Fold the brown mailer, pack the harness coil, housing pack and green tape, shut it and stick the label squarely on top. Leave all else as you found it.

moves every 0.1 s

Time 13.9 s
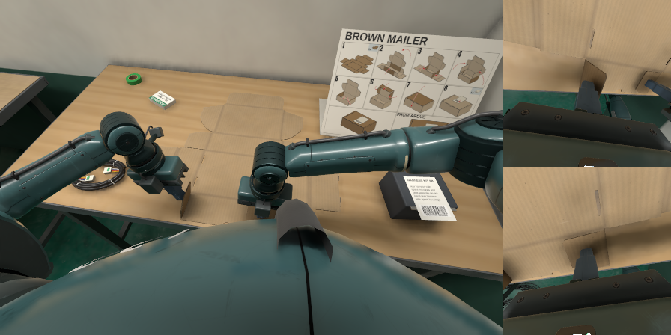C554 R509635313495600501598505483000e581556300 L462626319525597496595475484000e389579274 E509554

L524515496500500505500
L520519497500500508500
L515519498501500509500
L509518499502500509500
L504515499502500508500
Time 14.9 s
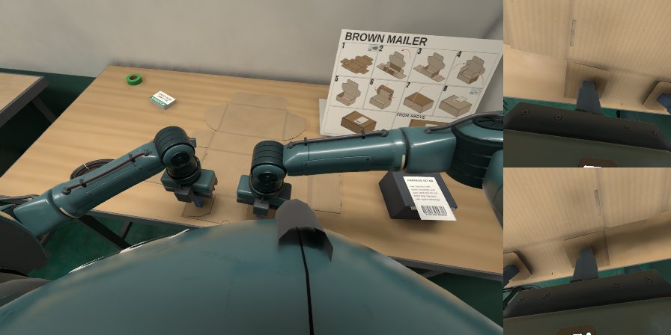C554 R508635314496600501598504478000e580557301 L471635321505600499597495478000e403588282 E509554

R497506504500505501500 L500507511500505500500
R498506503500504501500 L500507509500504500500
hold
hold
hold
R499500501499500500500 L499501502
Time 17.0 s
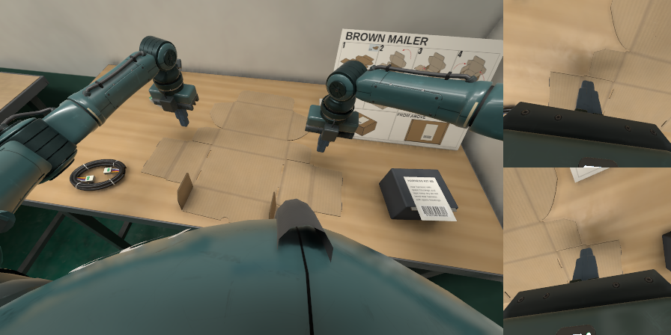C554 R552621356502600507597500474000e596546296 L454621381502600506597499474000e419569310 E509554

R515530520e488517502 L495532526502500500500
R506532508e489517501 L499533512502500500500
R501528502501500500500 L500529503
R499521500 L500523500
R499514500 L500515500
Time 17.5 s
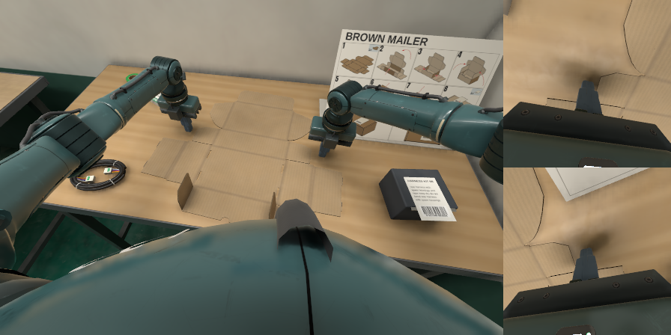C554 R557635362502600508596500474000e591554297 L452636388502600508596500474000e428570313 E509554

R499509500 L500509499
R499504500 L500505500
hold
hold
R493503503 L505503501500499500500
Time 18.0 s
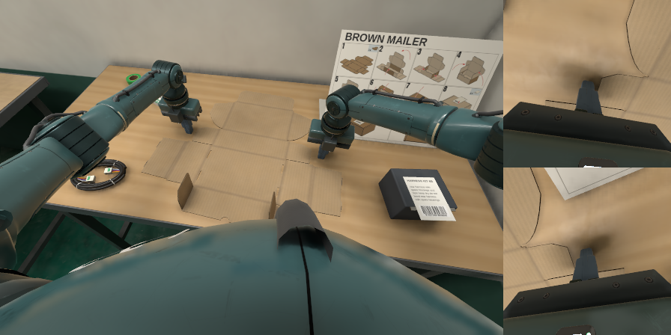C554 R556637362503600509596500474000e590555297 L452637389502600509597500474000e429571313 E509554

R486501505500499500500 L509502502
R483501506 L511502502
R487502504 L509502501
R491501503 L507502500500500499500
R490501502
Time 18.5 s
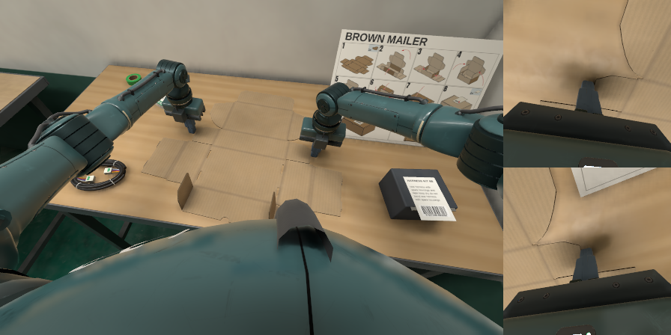C554 R551637364503600508597499475000e585556299 L455637389502600508597501475000e430570314 E509554

R494500502 L503502500
R496499501
R497496501
R497492501
R496489501500500502500
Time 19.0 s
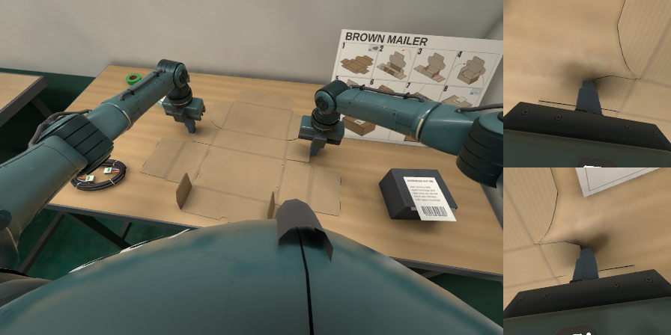C554 R550635364503600508597499475000e585555299 L455637389502600508597501475000e431570314 E509554

R495487501501500503500
R493486502502500506500
R490485503502500509500
R486484504503500512500
R481485505504500514500e511497497
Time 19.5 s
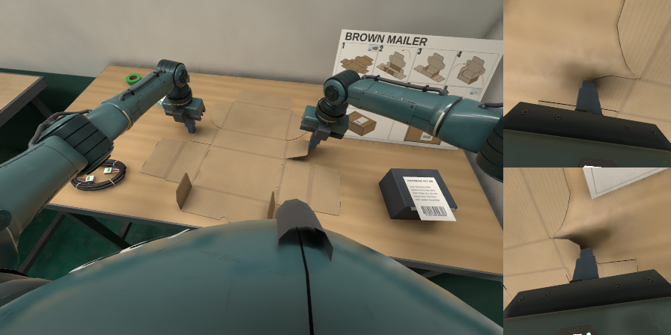C554 R547627365490599512596512474000e590553298 L455637389501600508597501475000e430570314 E509554

R475489506503500514500
R470493506502499511500
R470498506501499507500
R474499507501500503500
R474504507500500500500
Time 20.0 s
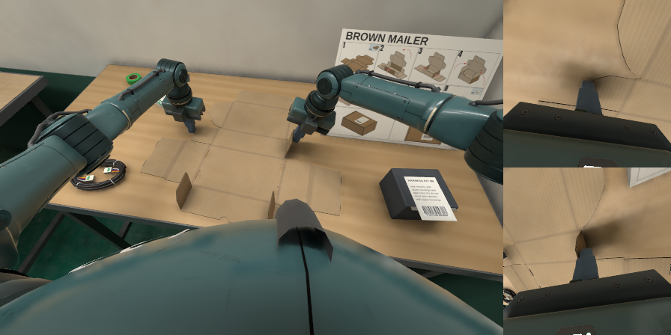C554 R534624368478596515594526476000e587554299 L455636389501600508597501475000e430570314 E509554

R473508508500500498500
R475514507499500495500
R480518506498500492500
R486520504498500491500
R491519503498500491500
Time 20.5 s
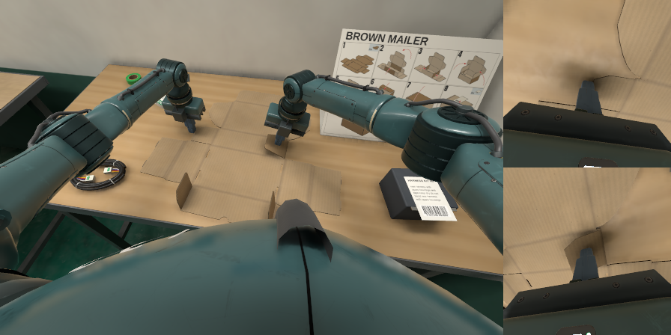C554 R523632371489599512596514475000e568557303 L455636389501600508597501475000e431570314 E509554

R496515501498500491500 L504502499
R499510501498500493500 L505502499
R500505500499500496500 L507502499
L509501498
L510500498
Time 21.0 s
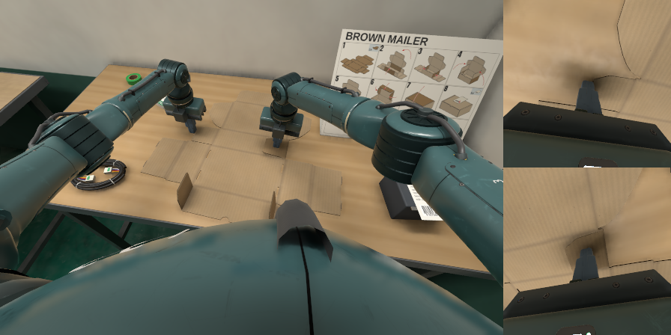C554 R523634371498600510597504475000e557558303 L456637389501600509597501475000e431571314 E509554

R499506500 L509499498
L508496499
L508493499
L509490499499501497500
L510488499499501496500
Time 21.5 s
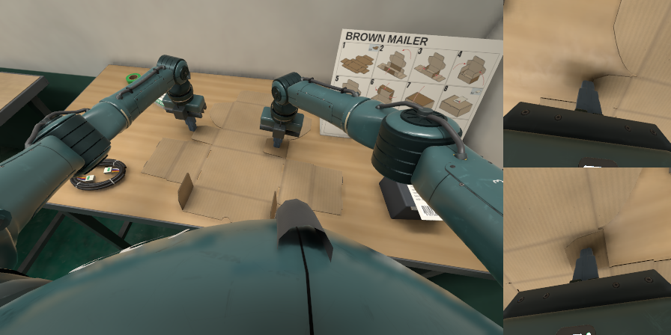C554 R523634372498600509597504475000e557558303 L456633389501600509597501475000e430570314 E509554

L512487499498501493500
L514486498497500490500
L518486497497500487500
L523487496496501485500
L528490494496501486500
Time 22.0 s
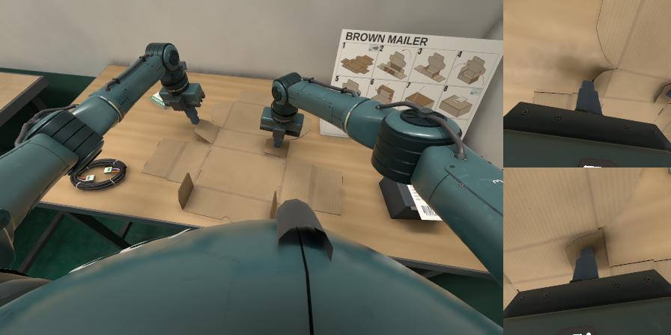C554 R523634372498600510597504475000e557558303 L461625388519598504595483476000e427569314 E509554

L533495493497501488500
R497506500500500501500 L533502492498500493500
L527501494
L526504494499500500500
L527509494500501502500
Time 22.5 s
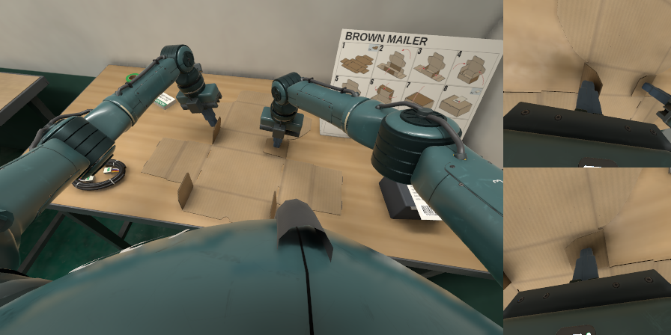C554 R523634372498600510597504475000e557558303 L477625384526596502594475476000e431571314 E509554

L524515494501500505500
L520519495502500508500
L514520497502500509500
L509519498502500509500
L504515500502500508500
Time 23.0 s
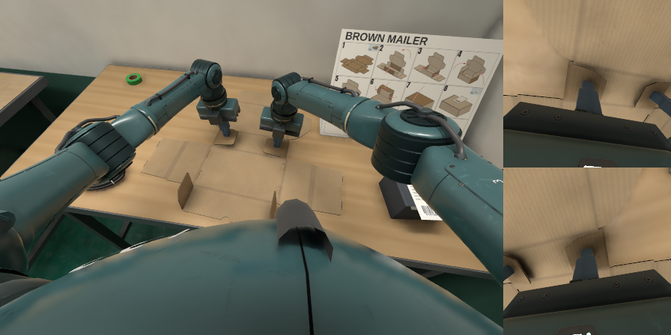C554 R523634372498600510597504475000e557558303 L485634381512599506596489475000e439574313 E509554

L501511500501500507500
L499506501501500504500
L499506501500500502500
hold
hold
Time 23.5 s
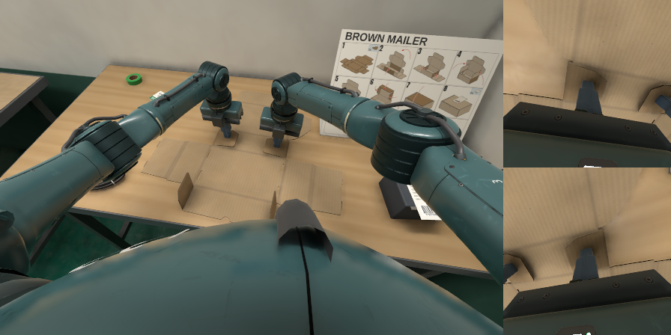C554 R523634372498599510597504475000e556558303 L485634382507600507597495475000e441574314 E509554

R498498500500500500500 L499499501
R499489499499500499500 L498490501500500501500
R501474498499500498500e513481505 L497474501501501502500
R503462495500500497522 L496461498501504503540
R505463484501500497500 L495462491500513503540
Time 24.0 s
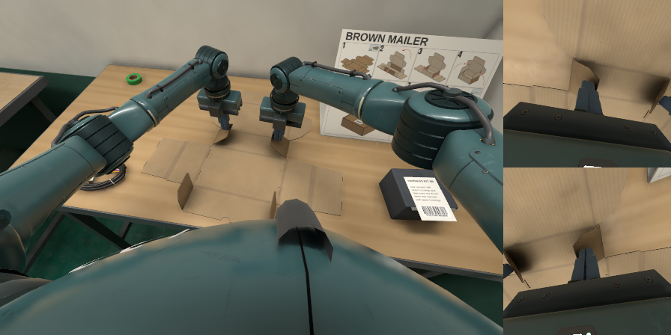C554 R523623370502600510597501475006e562552304 L484623380504600508596498471004e439571315 E509554

R506469472502500498500 L495469483499523503540
R507477461503500498500 L494477474498532503540
R506482453503500499500 L493481469497539503540
R504486447503500499500e539484491 L494487465497543502540e475496496
R502488444504500499500e532484491 L497491464497546502540
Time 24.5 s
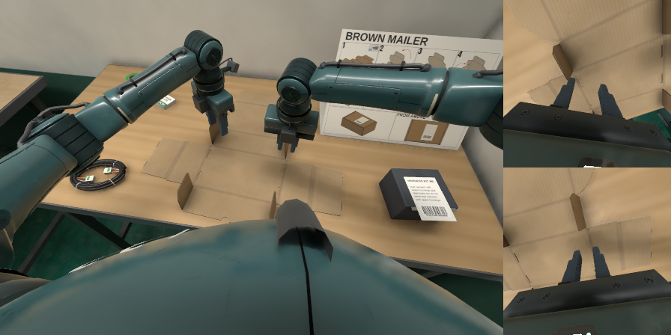C554 R526612347504599516597500475022e584542302 L481613365501600502559501419049e427569313 E509554

R497493443505500499500 L502498464497548502500
R492498442505501499500 L508505464498548501500
R488502445504501498500 L513513468499544500500
R485505448504500498500e493502503 L515520472499539499500
R482508455503499499500 L516527480500529499500
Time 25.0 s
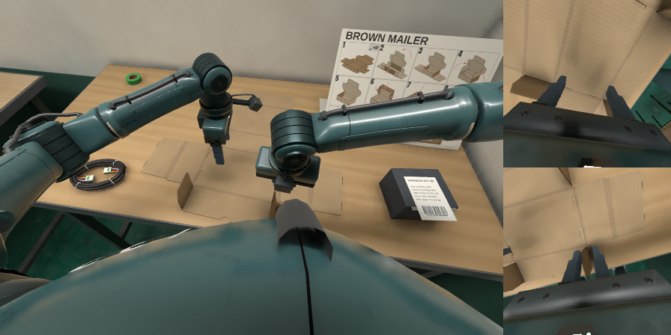C554 R520612319507597525597500475022e590540300 L486618349500600500484500401075e421571310 E509554

R482510463502500500500 L515534488500516500500
R484511473501500500500 L513533494500506500500
R488508483501500500500 L509525498
R493505490 L505514499500500500500
hold
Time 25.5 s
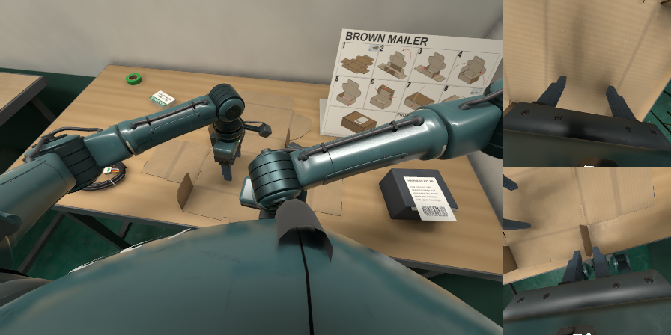C554 R514616308507596527597500475022e582544302 L491631346500600500475500403075e425576308 E509554

L501501500
hold
hold
R501504500 L500503500
R501510500 L500508500
R502518500 L499515500
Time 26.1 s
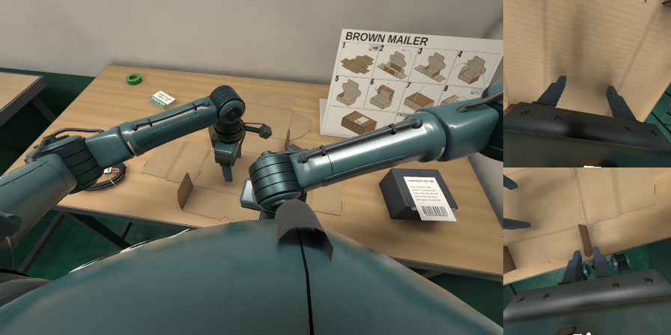C554 R514618308507596527597500475022e582546302 L491632346500600500475500403075e426577308 E509554

R503525500e499512498 L500520501
R504526501e499511498 L500520501500499500500
R503521501500499500500 L500517500
R502513501 L499518499
L499519499
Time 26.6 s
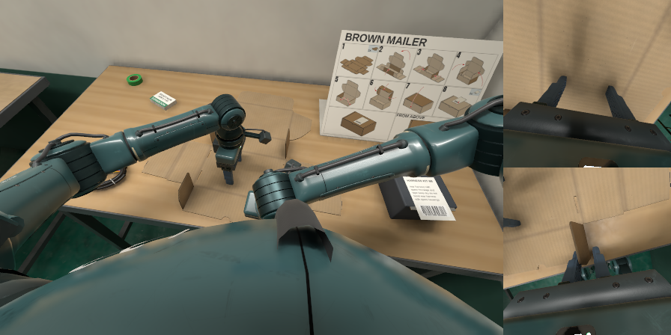C554 R516629309507596527597500476022e582551302 L491637348501600501475501403074e426578308 E509554

hold
R500501502500500500497
hold
hold
R500500502499500500497
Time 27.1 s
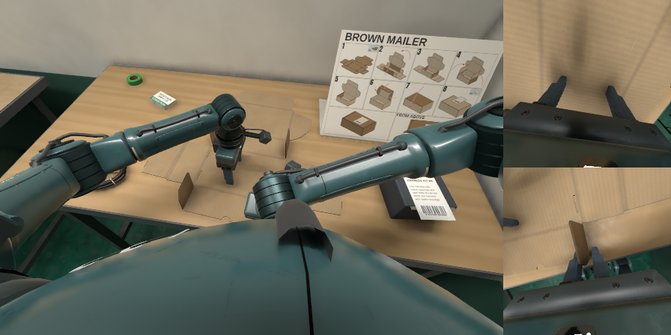C554 R516629309507596527597500476019e582551302 L491636348500600501475501403074e426578308 E509554

hold
R500500503500500500497
hold
R500501502500500500497
hold
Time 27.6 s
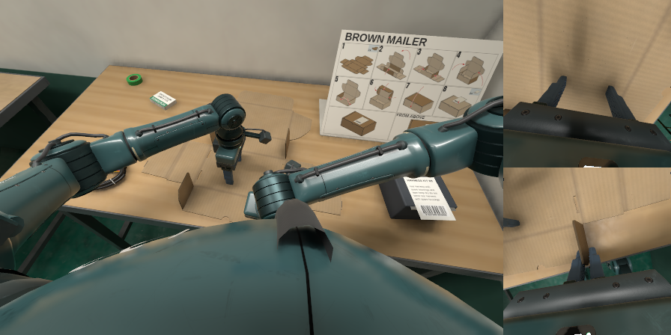C554 R516629309507596528597500475010e582551302 L491636348500600501476501403074e426578308 E509554

R501501502499500500497
hold
R500501502499500500497
hold
R500499504
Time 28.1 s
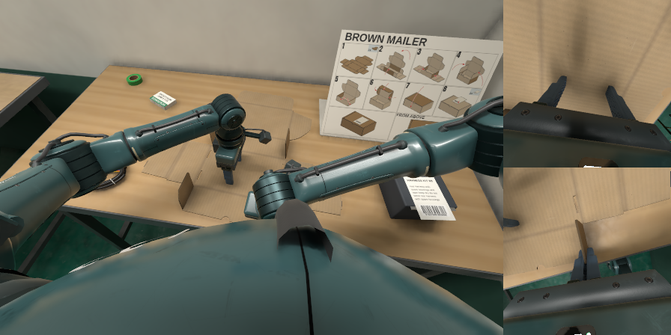C554 R516629309507596527597500475002e582551302 L491636348500600501476501403074e426578308 E509554

R501496507498500501500
R503492512497500501500
R504487519496500501506
R504485524496501501500
R505487528497501502506
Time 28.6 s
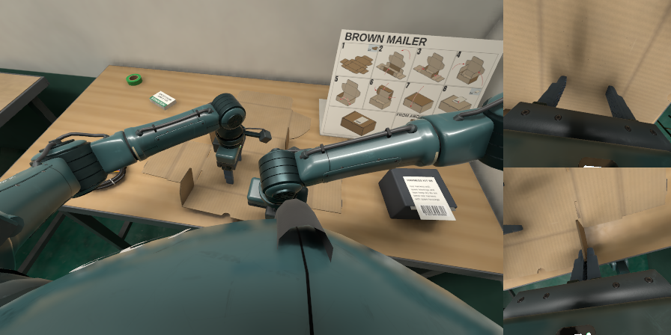C554 R517625313506598518597499476003e585548302 L491636348501600501477502403074e427578308 E509554

R506491530497501502500
R506496531496501502500e506493499
R506500532496501502500e502495500
R506504532496501502500
R506509530496501502500
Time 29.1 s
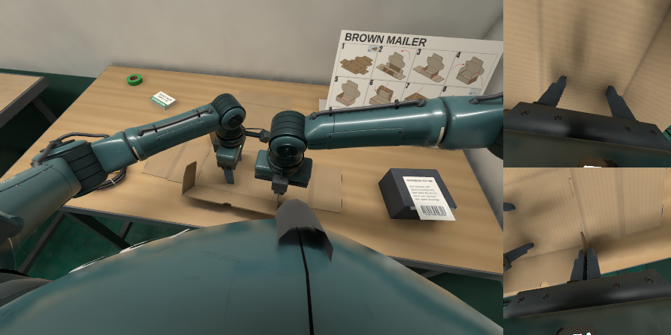C554 R520623325503600509597499476003e587546301 L492637348501600501477502403074e427578309 E509554

R506513528495501502500
R505516525496501501500
R504519520497501501500
R503520514
R502522509500501500500
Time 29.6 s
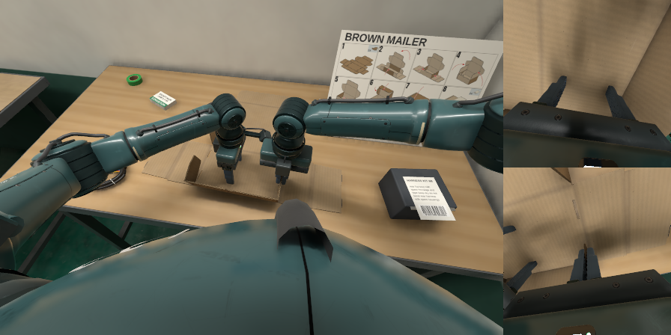C554 R523628335500600501597500476003e585550301 L492637348501600501477502403074e427578309 E509554

R501521505
R500519502499501500500
R499514500
hold
R498509498499500500500
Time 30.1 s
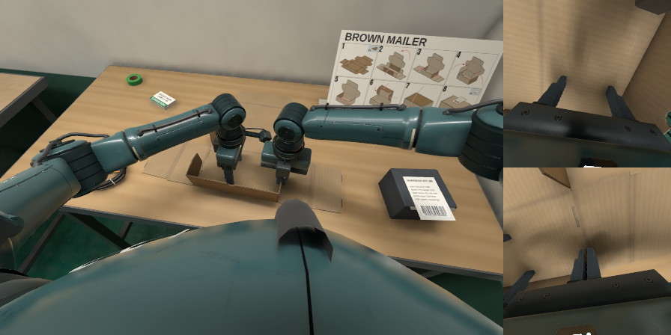C554 R523633337500600501597500475003e584553301 L492637348501600501477502403074e427578308 E509554

R498508498499500500519
hold
hold
hold
hold
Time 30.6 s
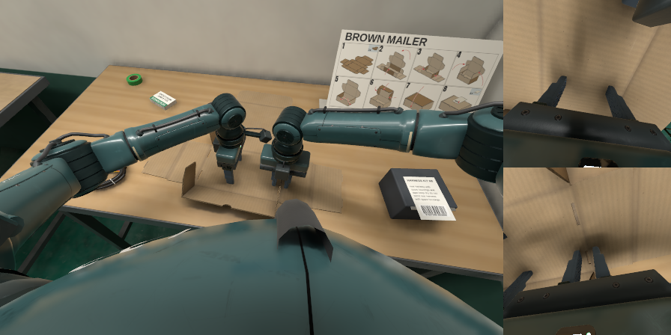C554 R523634336500600500597500475022e583554301 L492636348501600501477502403074e427578308 E509554

hold
R501500502
R501497501
R500492501
R499482501e502486503
R499469500500500500500
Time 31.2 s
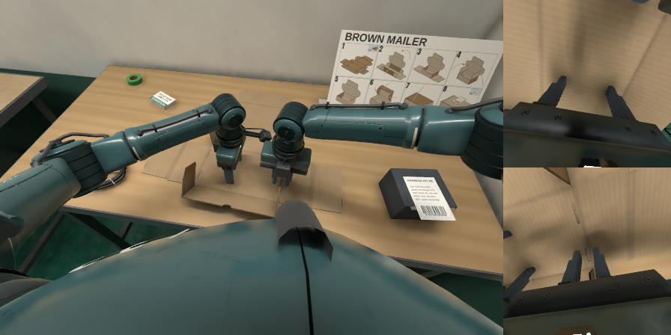C554 R523630336500600501597500475022e584551301 L492636348501600501477501403074e427578308 E509554

R501463504501500499500
R503463511502500499500
R508473526503500499500
R513483543504500499500
R514492554505500499500e489494504
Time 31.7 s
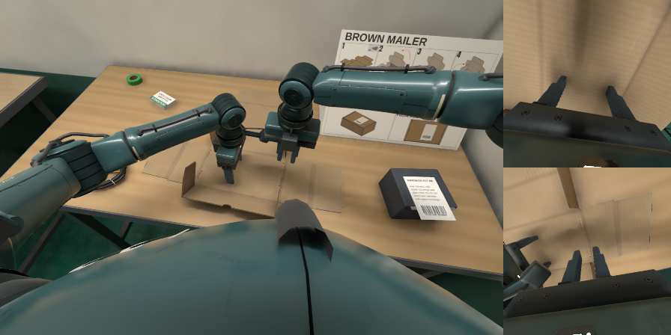C554 R526613345501600506597500475022e586542302 L492636348501600501477502403074e427578308 E509554

R513498555505500498500e483498505
R511504553505500498500e477503506
R508510550505500499500e473508506
R505512542504500499500
R503511531503500499500
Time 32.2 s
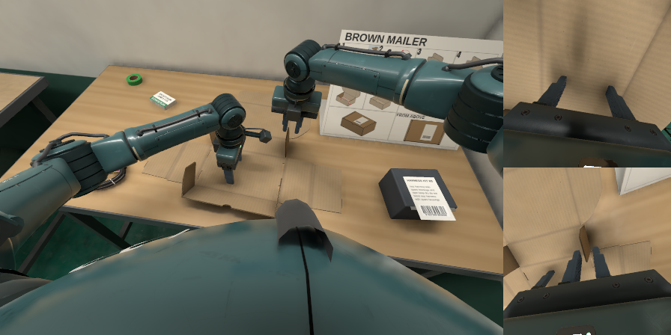C554 R531615370504599514597500475022e573544305 L492636348501600501477502403074e427578308 E509554

R502507519
hold
hold
hold
hold
hold
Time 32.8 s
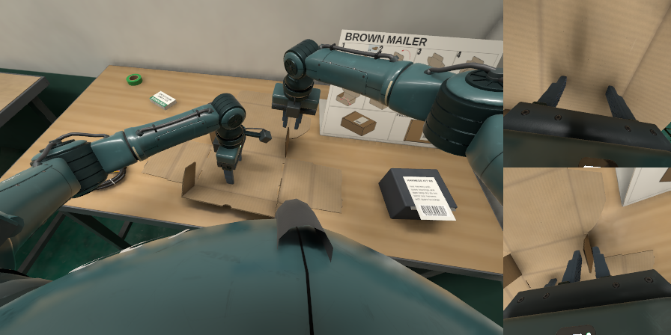C554 R531616374504599515597500475022e570545306 L492636348501600501477502403074e427578308 E509554

R500502503
R500504504
hold
hold
hold
R500508503
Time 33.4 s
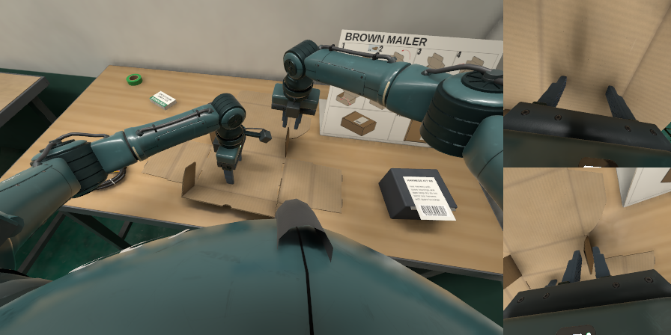C554 R531616375504599515597500475022e569546306 L492636348501600501477502403074e427578308 E509554

R500515504500499500500
R500525505
R500530506499499500500
R499527505499499500500
R499519504
